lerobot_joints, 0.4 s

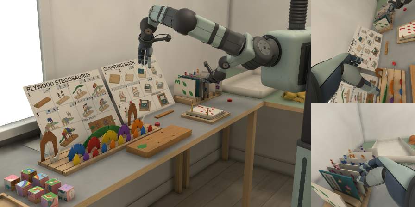R joints 84 7 58 51 40 50 50, 740 -167 128, 84 20 -50, 24 -97 2, 6, tips 12 30 104, 20 49 105, 5 49 105, -8 34 55. L joints 148 61 36 93 50 -22 -79, 530 372 325, 0 0 -100, -91 41 1, 81, tips 13 10 103, 18 -89 104, 3 -89 105, -11 -90 102. Torso joints 749. Base. Camera -914 1408 694, 76 -57 -30, -60 -80 0
{"right_j1.pos": 83.6, "right_j2.pos": 7.3, "right_j3.pos": 57.8, "right_j4.pos": 50.6, "right_j5.pos": 40.1, "right_j6.pos": 49.8, "right_j7.pos": 49.5, "right_grip.pos": 8, "right_thumb_x.pos": 12.5, "right_thumb_y.pos": 30.3, "right_thumb_z.pos": 104.0, "right_index_x.pos": 20.1, "right_index_y.pos": 49.3, "right_index_z.pos": 105.0, "right_middle_x.pos": 5.0, "right_middle_y.pos": 49.4, "right_middle_z.pos": 105.3, "right_ring_x.pos": -8.2, "right_ring_y.pos": 33.5, "right_ring_z.pos": 55.4, "left_j1.pos": 148.0, "left_j2.pos": 60.9, "left_j3.pos": 36.4, "left_j4.pos": 92.6, "left_j5.pos": 49.6, "left_j6.pos": -21.9, "left_j7.pos": -78.6, "left_grip.pos": 100, "left_thumb_x.pos": 12.6, "left_thumb_y.pos": 10.3, "left_thumb_z.pos": 103.3, "left_index_x.pos": 17.7, "left_index_y.pos": -89.0, "left_index_z.pos": 104.3, "left_middle_x.pos": 3.4, "left_middle_y.pos": -89.5, "left_middle_z.pos": 105.3, "left_ring_x.pos": -10.6, "left_ring_y.pos": -90.1, "left_ring_z.pos": 102.1, "t1.pos": 749.1, "forward.pos": 0.0, "left.pos": 0.0, "turn_left.pos": 0.0}

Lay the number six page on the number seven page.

{"right_j1.pos": 83.3, "right_j2.pos": 6.6, "right_j3.pos": 57.6, "right_j4.pos": 48.8, "right_j5.pos": 39.3, "right_j6.pos": 48.9, "right_j7.pos": 48.7, "right_grip.pos": 7, "right_thumb_x.pos": 12.5, "right_thumb_y.pos": 31.2, "right_thumb_z.pos": 104.0, "right_index_x.pos": 20.2, "right_index_y.pos": 48.4, "right_index_z.pos": 105.0, "right_middle_x.pos": 5.0, "right_middle_y.pos": 47.9, "right_middle_z.pos": 105.2, "right_ring_x.pos": -8.3, "right_ring_y.pos": 33.6, "right_ring_z.pos": 54.9, "left_j1.pos": 148.1, "left_j2.pos": 60.9, "left_j3.pos": 36.4, "left_j4.pos": 92.6, "left_j5.pos": 49.6, "left_j6.pos": -21.9, "left_j7.pos": -78.6, "left_grip.pos": 100, "left_thumb_x.pos": 12.6, "left_thumb_y.pos": 10.3, "left_thumb_z.pos": 103.3, "left_index_x.pos": 17.8, "left_index_y.pos": -89.0, "left_index_z.pos": 104.3, "left_middle_x.pos": 3.4, "left_middle_y.pos": -89.5, "left_middle_z.pos": 105.3, "left_ring_x.pos": -10.6, "left_ring_y.pos": -90.1, "left_ring_z.pos": 102.1, "t1.pos": 749.1, "forward.pos": 0.1, "left.pos": -0.1, "turn_left.pos": 0.0}
